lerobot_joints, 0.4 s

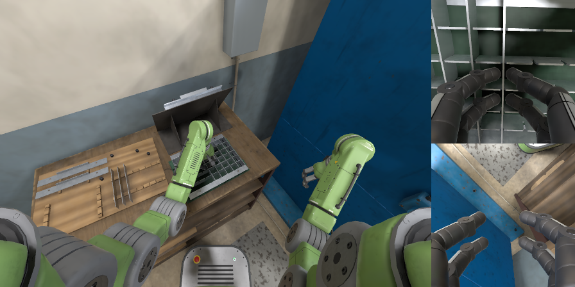R joints 35 -16 57 75 110 159 -2, 384 -410 107, 0 0 -100, 22 97 0, 40, tips 18 -28 146, 18 28 147, -18 28 147, -18 -28 147. L joints -18 16 13 81 127 140 84, 514 57 42, 1 -2 -100, -49 87 -2, 6, tips 19 11 146, 18 -11 146, -18 -11 146, -18 11 146. Torso joints 790. Base. Head 0 53. Camera 98 8 769, 60 0 -80, 0 -100 0
{"right_j1.pos": 35.1, "right_j2.pos": -16.4, "right_j3.pos": 57.3, "right_j4.pos": 75.4, "right_j5.pos": 109.8, "right_j6.pos": 159.5, "right_j7.pos": -2.3, "right_grip.pos": 32, "right_thumb_x.pos": 18.4, "right_thumb_y.pos": -28.1, "right_thumb_z.pos": 146.4, "right_index_x.pos": 18.4, "right_index_y.pos": 27.9, "right_index_z.pos": 146.7, "right_middle_x.pos": -18.4, "right_middle_y.pos": 27.9, "right_middle_z.pos": 146.7, "right_ring_x.pos": -18.4, "right_ring_y.pos": -27.9, "right_ring_z.pos": 146.8, "left_j1.pos": -18.0, "left_j2.pos": 16.0, "left_j3.pos": 12.6, "left_j4.pos": 80.7, "left_j5.pos": 127.1, "left_j6.pos": 139.6, "left_j7.pos": 84.0, "left_grip.pos": 5, "left_thumb_x.pos": 18.7, "left_thumb_y.pos": 10.6, "left_thumb_z.pos": 146.4, "left_index_x.pos": 18.4, "left_index_y.pos": -11.2, "left_index_z.pos": 146.4, "left_middle_x.pos": -18.4, "left_middle_y.pos": -10.9, "left_middle_z.pos": 146.2, "left_ring_x.pos": -18.4, "left_ring_y.pos": 11.2, "left_ring_z.pos": 146.3, "t1.pos": 789.8, "forward.pos": 0.0, "left.pos": 0.0, "turn_left.pos": 0.0, "pan.pos": 0.0, "tilt.pos": 53.5}

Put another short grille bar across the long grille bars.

{"right_j1.pos": 35.1, "right_j2.pos": -16.5, "right_j3.pos": 57.4, "right_j4.pos": 75.5, "right_j5.pos": 109.8, "right_j6.pos": 159.5, "right_j7.pos": -2.4, "right_grip.pos": 32, "right_thumb_x.pos": 18.4, "right_thumb_y.pos": -28.3, "right_thumb_z.pos": 146.4, "right_index_x.pos": 18.4, "right_index_y.pos": 28.2, "right_index_z.pos": 146.8, "right_middle_x.pos": -18.4, "right_middle_y.pos": 28.2, "right_middle_z.pos": 146.8, "right_ring_x.pos": -18.4, "right_ring_y.pos": -28.3, "right_ring_z.pos": 146.8, "left_j1.pos": -16.6, "left_j2.pos": 12.9, "left_j3.pos": 20.0, "left_j4.pos": 81.7, "left_j5.pos": 118.1, "left_j6.pos": 151.2, "left_j7.pos": 73.4, "left_grip.pos": 6, "left_thumb_x.pos": 18.7, "left_thumb_y.pos": 11.6, "left_thumb_z.pos": 147.0, "left_index_x.pos": 18.4, "left_index_y.pos": -11.3, "left_index_z.pos": 146.4, "left_middle_x.pos": -18.4, "left_middle_y.pos": -12.1, "left_middle_z.pos": 146.8, "left_ring_x.pos": -18.4, "left_ring_y.pos": 11.8, "left_ring_z.pos": 146.5, "t1.pos": 789.8, "forward.pos": 0.1, "left.pos": 0.0, "turn_left.pos": 0.0, "pan.pos": 0.0, "tilt.pos": 53.5}
